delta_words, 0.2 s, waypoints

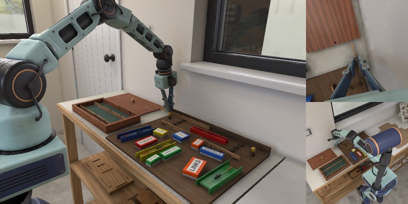R 86 397 1030, 14 98 11, 75 -18 64, 13. Base. Camera 433, 0 34 94, 100 -1 0

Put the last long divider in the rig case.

R right 0 close 13 B500500500
